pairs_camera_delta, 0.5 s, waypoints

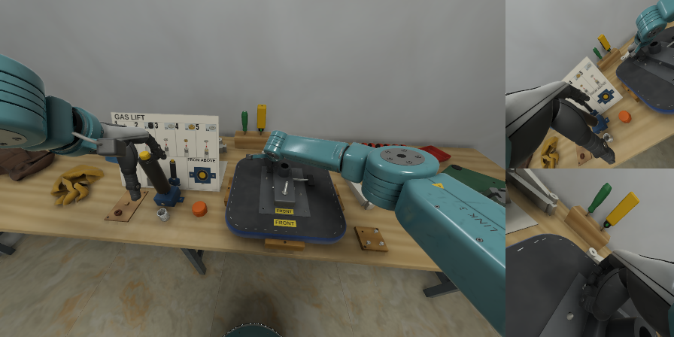R 66 1 709, -1 73 69, 9 -68 72, 0, tips 17 34 106, 19 55 108, 6 44 66. L -222 9 362, 0 72 69, -1 69 -72, 96, tips 15 12 123, 21 -106 124, 4 -106 125. Base. Camera 1337, 0 -72 -69

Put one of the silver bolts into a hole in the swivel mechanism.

R: position x=+0 y=-29 z=-28 rotation rx=+0.4 ry=+0.4 rz=-0.4 grip=+9 thumb thumb_x=+0 thumb_y=-6 thumb_z=+0 index index_x=-1 index_y=+9 index_z=+0 middle middle_x=+0 middle_y=+0 middle_z=+3 | L: position x=+0 y=+0 z=+1 | base forward=+0 left=-1 turn_left=+0.0
